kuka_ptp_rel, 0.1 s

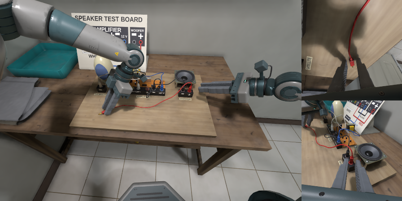R joints 106 84 -117 134 -91 20 -8, 525 -252 900, 53 69 -49, 80 -61 0, 19. L joints 110 16 -121 108 -67 94 17, 473 172 839, -25 52 -82, -90 -44 0, 25. Torso joints 568. Camera 132 -5 1289, 65 -3 -76, -5 -100 0

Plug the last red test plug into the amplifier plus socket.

; hold
